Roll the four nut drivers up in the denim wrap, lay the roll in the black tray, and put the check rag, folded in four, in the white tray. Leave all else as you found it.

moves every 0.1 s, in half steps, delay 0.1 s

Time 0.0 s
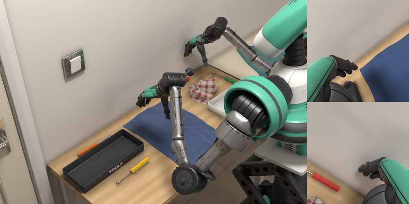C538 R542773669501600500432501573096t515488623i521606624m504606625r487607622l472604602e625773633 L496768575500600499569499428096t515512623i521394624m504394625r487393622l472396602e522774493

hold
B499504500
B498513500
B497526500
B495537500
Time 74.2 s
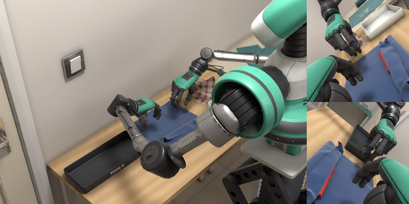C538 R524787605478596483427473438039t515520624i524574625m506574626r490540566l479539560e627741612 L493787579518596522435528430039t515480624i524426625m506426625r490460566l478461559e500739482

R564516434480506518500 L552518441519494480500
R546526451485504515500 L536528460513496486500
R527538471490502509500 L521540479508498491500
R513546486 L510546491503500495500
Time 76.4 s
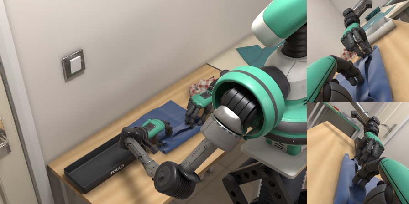C538 R535800593464589472429455445040t516519624i524574625m506574626r490540566l479539560e645750601 L502800569529589535442546432039t516480625i524426625m506426625r490460566l478461559e509746468

R484500517t499498501 L487502514
R482500518t498498501 L487502514
R484500517 L485502515
R484500517 L485502515t498502500
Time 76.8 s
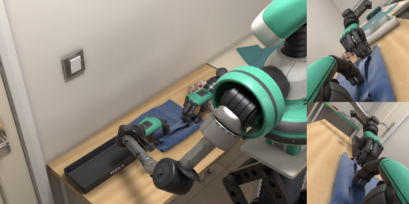C538 R531800597464589472429455445040t516519625i524574625m506574626r490540566l479539560e640750601 L500800572529589535442546432040t516481624i524426625m506426625r490460566l478461559e508747472

R484500517t497498500 L487500514
R484502517 L487500514
R484500517t498499499 L485500515
R484500515502500501500 L485502515
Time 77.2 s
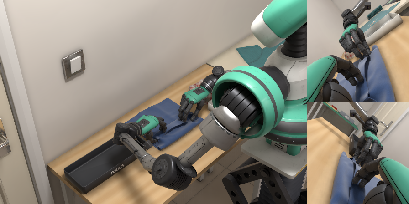C538 R528800600464589472429455446040t515519625i524574625m506574626r490540566l479539560e636750602 L497800575529589535442546432040t515481624i524426625m506426625r490460566l478461559e507746476

R484500515 L487502514
R482500518 L487500514
R484500517 L487500512
R489500512 L490502509t498502500
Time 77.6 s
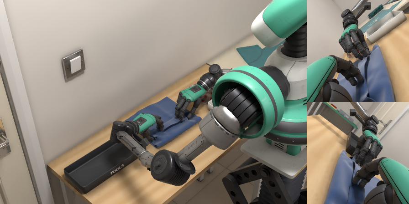C538 R525800604464589473430455445040t514519624i524574625m506574626r490540566l479539560e632749603 L494800578529589535442545432039t515480624i524426625m506426625r490460566l478461559e507746481

hold
hold
Rt500500501 L500500500
R500498500
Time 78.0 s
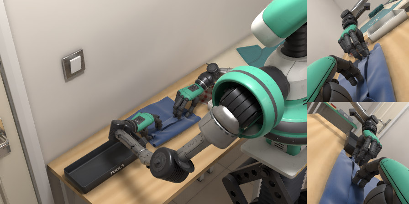C538 R524800605464589473430455445040t514519624i524574625m506574626r490540566l479539560e630749603 L493800579529589535442546432039t515480624i524426625m506426625r490460566l478461559e506746482

R497484503 L497484505t499502500
R492466509501500498500 L492466509498500501500
R478456523506498492500t500501500 L479454523491502507500t500501500
R463456538514496483500 L469456536484504515500t501499500
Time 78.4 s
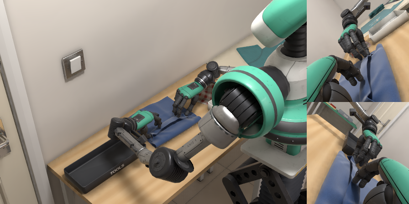C538 R523797606465590473429455445040t514519625i524574625m506574626r490540566l479539560e630748604 L492797580529589534442545432041t514482624i524426625m506426625r490460566l478461559e505745482

R451468547520494476500 L460464549477506521500
R447478555523492472500 L455476553474506524500
R445482555525492470500 L455482553472508527500
R446482557527492471500 L454482551472508527500
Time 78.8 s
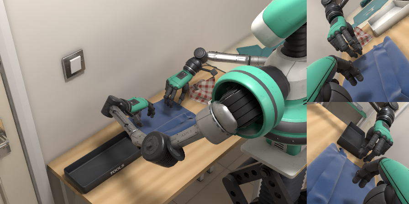C538 R514790615480596483426474438040t514519625i524574625m506574626r490540566l479539560e616739610 L484790588518596519435526429040t514481624i524426625m506426625r490460566l478461559e499737494

R454484549524492474500 L461482545476506524500
R465488537519494480500 L469486536481504520500
R481492520511498488500 L483492521489504513500
hold
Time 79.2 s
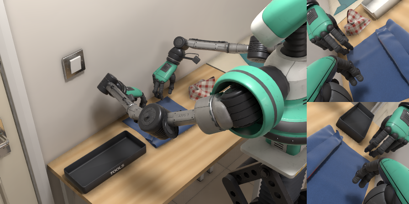C538 R505788626499600498427497431040t514519625i524574625m506574626r490540566l479539560e594725609 L475788597502600502429503430040t515481624i524426625m506426625r490460566l478461559e498726513

L500498500
R500500500
hold
hold
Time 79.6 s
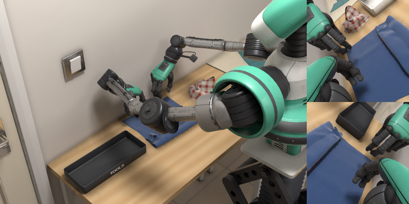C538 R505787627501600500427500431040t514519625i524574625m506574626r490540566l479539560e591723608 L474787598500600500428500431040t515481624i524426625m506426625r490460566l478461559e499725515

hold
hold
R509500495500512500500t501507500i500495500m500494500 L504500491500488500500t500495500i500505500m500505500
R520500490498524501500t501512500i500489500m500489500 L505500482502476499500t500490500i500510500m500511500
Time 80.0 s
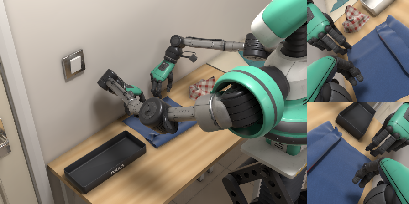C538 R505787627500600500427500432039t514520625i524574625m506574626r490540566l479539560e591723608 L474787598500600500429500430040t515481624i524426625m506426625r490460566l478461559e499725515

R530500487499532502500t500512500i500488500m500487500 L507500473502466499500t500488500i500512500m500512500
R531498485499536502500t500505499i500498500m500498499e585534528 L510498470502462499500t500490500i500505500m500506500e486526417
R533500484497540503500t501513496i499495498m500494497r500500498l500500498 L511500468502462499500t500497500i500505500m500504500
R533500484496540501500t500503499i500498499m500498499r500499500l500501500 L512500469504462499500t500497500
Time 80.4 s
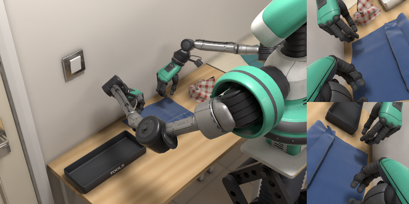C538 R510787625499600500413499451018t515531624i524564625m506564625r490540566l479539559e607731613 L475787592499600501448500415016t515469624i524437625m506437626r490460566l478461559e496731500

R531500485496540501500t501509498i499493499m500493499r500500499l500500499 L510500470504462499500t501496498i499504499m500504498
R531500485496538501500t501514495i499492498m500492498r500500497l500500498 L510500470504460499500t500499500i500501500m500501500
R531502485496538501500t502518492i498490497m500491496r500500497l501500497 L510500470503460497500
R531500485499540502500t499493502i501503501m500503501r500500502l500500502 L510500470501462498500t500501501
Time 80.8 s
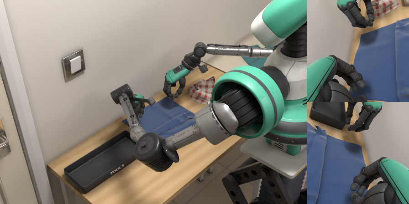C538 R517787622498600498402497478000t516545620i523556623m506555623r490540563l479539557e622735616 L478787586499600503474503403011t515466624i524440625m506440625r490460566l478461559e495734485

R531500485499540502500t499486505i501505502m500506503r500500502l500500502 L511502472502462499500
R530502483496540501500m500506503r500500502 L513504471502460499500
R528504482496540501500r500500501l500500501 L515504473502460499500
R527506478498540501500 L518506474502460499500
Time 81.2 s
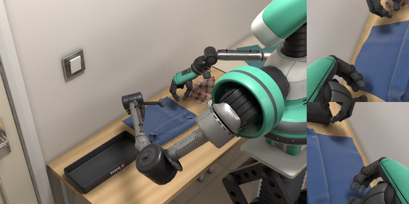C538 R523787618495600497400496507011t515534624i524561625m506560625r490540565l479539559e632738615 L480788580498600504502504400012t515467624i524440625m506439626r490460566l478461559e497735473

R523510472498540501500 L522510477502460499500
R523512471498540501500 L525512478502462499500
R522512469498540501500 L527512480502462499500
R522514467498538501500 L529514479502460499500
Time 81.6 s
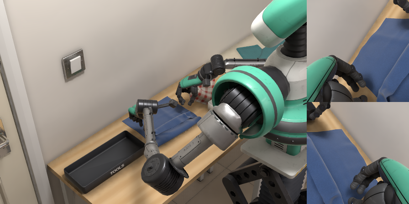C538 R528789613494600498407495536013t515533625i524561625m506560625r490540566l478539560e639743610 L484790575497600505530506405012t515467624i524440625m506439626r490460566l478461559e501738466

R521514465498538501500 L527516480502460499500
R520514467498538501500 L528514482502462499500
R517512472498534501500 L525512485502466499500
R513510480498526501500e500516477 L519510486500474500500
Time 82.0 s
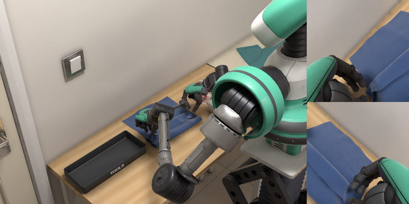C538 R532792606492600498420495560013t515533625i524561625m506560625r490540566l478539560e641749602 L490792571496600507555508417012t515467624i524440625m506439626r490460566l478461559e508744463

R507504488500514500500 L510506493500486500500
hold
hold
hold
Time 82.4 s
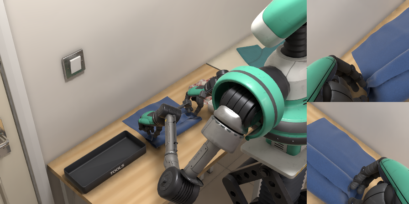C538 R534793604492600499426495567013t515533625i524561625m506560625r490540566l478539560e641751599 L492794570496600507563508422012t515467624i524440625m506439626r490460566l478461559e512747462

R498512501 L501512502
R499524502 L500522506
R499528502 L500528506
R497526503 L499524504
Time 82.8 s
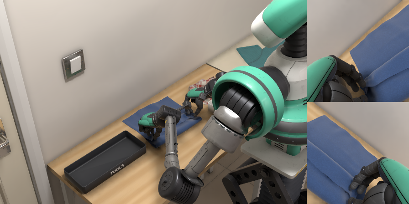C538 R534796605492600499426495567013t515533625i524561625m506560625r490540566l478539560e641752599 L492797571496600506562508422012t515467624i524440625m506439626r490460566l478461559e512747463

R498524501 L501524502
R500522500 L501522502
R500520500 L500520500
R500518500 L499518498
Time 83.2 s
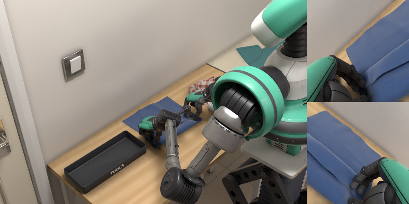C538 R533801605492600499426495567013t515533625i524561625m506560625r490540566l478539560e641753597 L492802571496600506562508422012t515467624i524440625m506439626r490460566l478461559e514749464

R500512500 L500512500
L500506500i499500500
hold
hold
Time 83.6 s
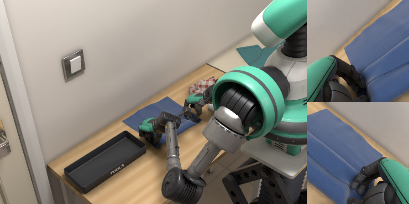C538 R533803605492600499426495567012t516533625i524561625m506560625r490540566l478539560e641753597 L492803571495600507562508422012t515467624i524440625m506439626r490460566l478461559e514749464

R502504499501502502500t499500500 L498504499498500499500t500501500i500499500
R502506499504502505500 L498506499493500498500
R502508499506502505500 L498506499493500496500
hold
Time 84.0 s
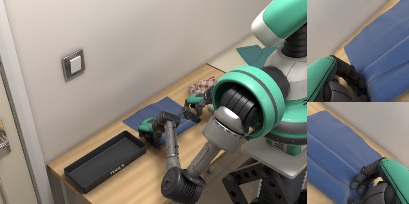C538 R533803605489599500427492567012t515533624i524561625m506560625r490540566l478539560e642753596 L492804571496600504562506422012t516467624i523440625m506439626r490460566l478461559e514749465

R502508499500500500500i500500501m501501501 L501508498t499501500
R505508496t499499500 L506508492
R510508491 L513508486t499501501i501499501
R515508485i500499500 L517510480
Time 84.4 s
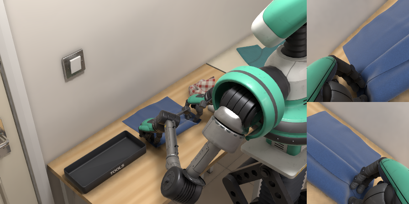C538 R533803604488599501427491567012t515535624i524561626m507561626r490540566l478539560e642753596 L493804570497600504562505422012t515466624i523439625m506439625r490460566l478461559e514749465

R520508482t498498500 L522510475t499502501m500500499
R523510479t498497500i500498499m499499500 L525510470
R523510479 L527510469
R523508479 L528510469t498504500i500500499
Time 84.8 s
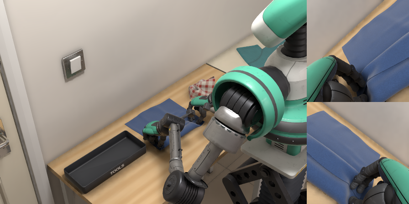C538 R537803601488599502427490567011t515535624i524561626m507561626r490540566l478539560e645754595 L497804566497600504562505422011t516465624i524439626m506439625r490460566l478461559e515748460

R521508479t499497501 L525510472
R518510482m500499500 L522510475t498505501i500501499m500500501
R515510487t499497502 L515510481
R512510490 L511510487t499500500i499501500
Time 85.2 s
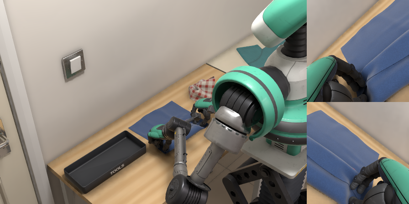C538 R540803597488599502427490567011t515535624i524560625m506561625r490540566l478539560e649754593 L501804561497600504562505422011t515465624i524438625m506439625r490460566l478461559e517747455

Rt499495501 L506510492t500494498i499504499m500502499r500500498l501500498
R505510496 L504510493t501492498i499505499m500504499r500500497
Rt499493501 Lm500503499l501499497
Rt500493502 Lt500497499r500500497
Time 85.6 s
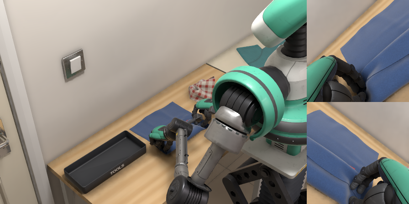C538 R541803596488599501427490567010t515535624i524560625m506561625r490540566l478539560e650754593 L502804560497600504562505422005t516460623i523440625m506441624r490460564l479461558e517747454

Lt500499500i500503500r500500497l501500498
Rt500493502 L501508498t500501500i500502500m500501500r500500497l500500498
Ri500500499 Lt500502501i500501500m500500501r500499498
R504510499500500500500t500492501 L503510497500498500500t499502501m500499501
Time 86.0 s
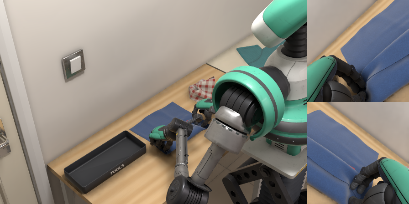C538 R541803596488599501427490567011t515535624i524560625m506561625r490540566l478539560e650754593 L502804560497600504562505422004t516461623i524440625m506442624r490460560l479460555e517747454

R506508498 L505510494503498503500t499502501r500499501l500500501
Rt500489501i500503500m500502500 L505508494503500503500t500503501
R501510502t499489501i500503500 L501508498t500505501i500499500m500497501r500500502l500500502
R497510505499500496500t499486501i500505501m500506500 L499508502498500499500t500509501i500496500m500495501r499500503
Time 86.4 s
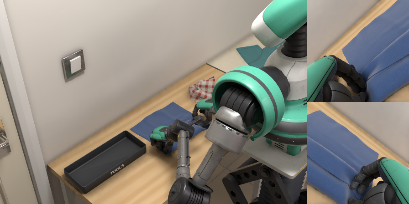C538 R541803596487599502427490567014t515532624i524562625m506561625r490540566l478539560e650754593 L503804560495600506563508423006t515461623i524440625m506441625r490459561l479460555e518747453

R497508505496500495500t499486501m500506500 L497508505495500497500t500511501i500494500m500493501r499499503l500500502
R497510505t499485501i500505501m500509500 L495508506495500497500t500510501r500500502
R497508505499500496500t499486501i500504500m500507500 L495508504t500514502i500492501m500490501r500500502l500500502
R497508505499500496500t499484501i500507500m500508500 L497508503497500497500t500513502i500492501
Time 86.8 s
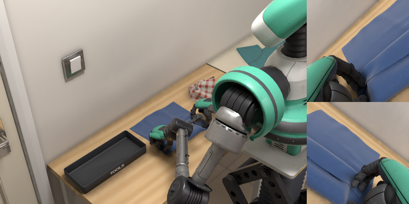C538 R540803597489599500426492567027t515525624i524565625m506569625r490540566l478539560e649754593 L502804561496600505563506422015t515467623i523437625m506437625r490459564l478460558e518748454

R497508503i500508500m500504500 L497508503t500516501i500490501m501489501r500501501
R497510503497500497500t498484500i500510500m500503500 L497508503498500499500t500516501i500492500r500501501l501500501
R497510505i500509500m500500501 L497508503498500499500t500519501i501489500m501490501
R497508505t499484499i500510500m500503500 L497508503t500518501
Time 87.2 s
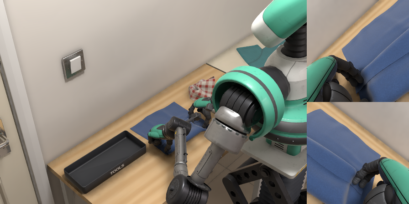C538 R539803598491600498426495567040t515518624i523573625m506574625r490540566l478539560e647754594 L501804562497600504563505422032t515475623i523429625m507427625r490460566l479460559e517748456

R499508502t499486500i500509501m500504501 L497510503498500499500t500520500i501490500m500491500
R499508502499500498500t499486500i500509500m500508501 L499510502t500520500i500492500m499490500
R497508503t499491500i500504500m500502500 L498510501498500499500t500517500i500493500
R497508505t499491500i501503500m500501500 L498510501t500517499i500498500m499493500
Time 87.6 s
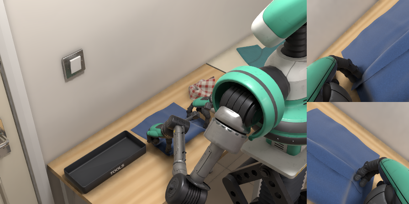C538 R538803599492600498426495567055t515510624i523583625m506577625r490540566l478539560e646754594 L500804563497600503563504422057t515489624i524417625m506417625r490460566l479460559e517748457

R497508505499500498500t499497500i501500500m500503500 L496510501t500512499i500502500m500501500
R497508505t500500501i500501500m500508501 L497508503t500511499i500501500m500501500
R497508505t500501500i500501500m500509501 L497508503499500498500
R497508505t500499500i500504500m500511501 L497508503i500496500m500498500
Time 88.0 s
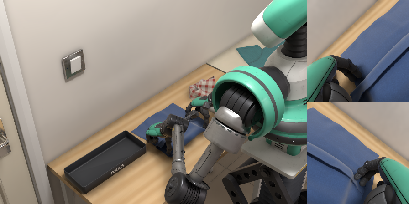C538 R538803600492600497426496567059t515507624i524584625m506579625r490540566l478539560e645754594 L499804564498600502563503422069t515500623i524417625m506415625r490460566l479460559e516748459

R495508506m500510500 L497508503t500503500
R495508506499500498500t500497500i500505500m500512500 L497508503t500503500i500495500m500496500
R495508506t500497501m499512501 L497508503t500501500
R495508506t500497501i500503501m499509501 L495508504t500502500i500495500m500495500
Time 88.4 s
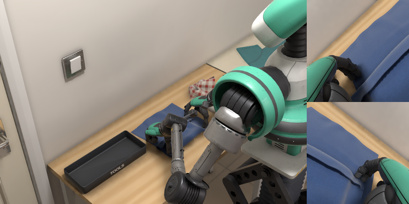C538 R537803600493600497426497567070t515504624i524588625m507591625r490540566l478539560e644754595 L499804565499600501563502422076t515504623i524412625m506412625r490460566l479460559e516749460

R495508506t500497500i500503500m500502500 L495508504t500500501
R497508505t500498500m500498500 L497508503501500502500t500498501m500496500
Rt500501500m501500500 Lt500495501m500497500
Rt500508501i500497500m500498500r500500499l501500499 Lt500493501
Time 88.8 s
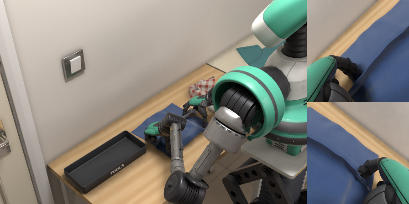C538 R536804601494600496426498567078t515500624i524592625m506595625r490540566l478539560e642754595 L498804566499600501563501422083t515506623i524408625m506408625r490460566l479460559e516749461

Rt500511501i500495501m500497500r500500497l501500497 Lt500492501i500503500m500502500
Rt500509501i500497501 Lt500488502i499505501m500505500r500500498l500500498
Rt500507500i500499500m500499500r500500497l500500497 L496508501t500486502i499506501m500507500r500500497
Rt500504500r500500497 Lt500488501l501500497
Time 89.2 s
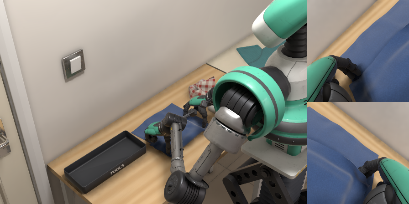C538 R536803601494600496426498567072t515503625i524588626m506592625r490540563l479539557e642754595 L498804565499600501563501422077t515504624i524411626m506410625r490460565l479460558e516749461

Ri500501499m500501500r500501498l500501498 Lt501492501i500501500m500501500r500500497
Rl500501500 Lr500500497l500500498
Rr500501501 Lt501495500l500500498
Rt500504500r500500502l500500502 Lt501495500r500499499l500500499
R499502502t500503500 L496504501t501496500i500499499r500499501l500500501
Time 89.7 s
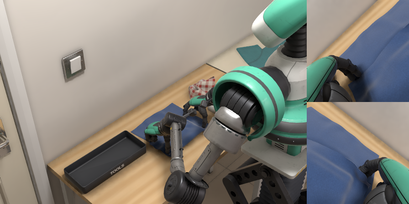C538 R536803601494600496426498567073t515502624i524589625m506593625r490541562l479540556e642754595 L498804565499600501563501422073t515501624i523413626m506413625r490460561l479460555e516749461

R497486505r500500502 L496488501
R494466508502498501500t500507500i500498500m500498500l501499501 L491468507501502502500t500492501i500502500m500502500r500500502l500500502
R489450512502490501500t500514500i500493501m500493500r499500500l501500500 L489450512501508502500t500484500i500507500m500507499r500500501l501500500
R487450514502482499500t501523498i499488500m500488499r500500497l500500498 L487448514500518500500t501476499i500512500m500512499r500499498l501499499
